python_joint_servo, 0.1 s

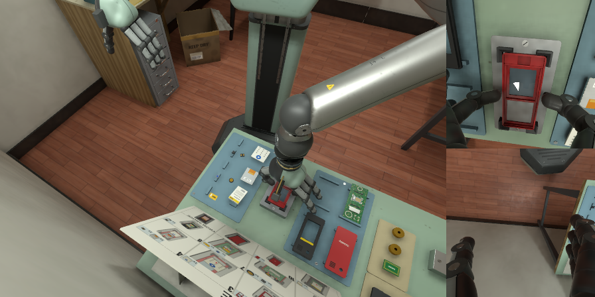R joints 144 56 -128 131 -79 26 68, 401 -290 286, 0 0 -100, 0 100 0, 126, tips 0 -75 145, 23 74 147, 0 74 147, -23 74 147. L joints 92 29 -119 96 -66 -5 -124, 521 187 21, 3 8 -100, -17 -98 -8, 50, tips 0 36 129, 23 -94 135, 0 -32 131, -23 -94 135. Torso joints 713. Base. Camera 825 151 660, -49 -23 -84, -36 93 -5
right.servo_j([2.507, 0.982, -2.237, 2.284, -1.377, 0.458, 1.180])
right.gripper.move(0.126)
right.move_thumb(0.000, -0.075, 0.145)
right.move_index(0.023, 0.074, 0.147)
right.move_middle(0.000, 0.074, 0.147)
right.move_ring(-0.023, 0.074, 0.147)
left.servo_j([1.611, 0.512, -2.069, 1.684, -1.150, -0.082, -2.157])
left.gripper.move(0.050)
left.move_thumb(0.000, 0.036, 0.129)
left.move_index(0.023, -0.094, 0.135)
left.move_middle(0.000, -0.032, 0.131)
left.move_ring(-0.023, -0.094, 0.135)
torso.move(0.713)
base.move(0.000, 0.000, 0.000)

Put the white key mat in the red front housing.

right.servo_j([2.508, 0.983, -2.237, 2.286, -1.378, 0.459, 1.180])
left.servo_j([1.630, 0.518, -2.028, 1.736, -1.204, -0.078, -1.990])
left.gripper.move(0.048)
left.move_thumb(0.000, 0.034, 0.129)
left.move_index(0.023, -0.102, 0.129)
left.move_middle(0.000, -0.032, 0.130)
left.move_ring(-0.023, -0.102, 0.129)
